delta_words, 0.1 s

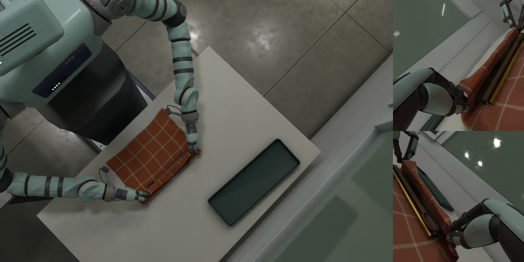R -190 1415 -51, 56 82 -13, 80 -57 -18, 0, tips 15 35 105, 19 45 106, 3 38 105. L -11 1416 119, 11 82 -57, -16 58 80, 0, tips 12 -35 105, 17 -45 106, 4 -38 106. Base. Camera 1451, 0 99 13, 100 0 0

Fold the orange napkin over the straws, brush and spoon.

R left 1 near 2 tipaway 0t499512496i497489495m500498499 L right 2 away 1 tipaway 0t501486495i499512495m500504498
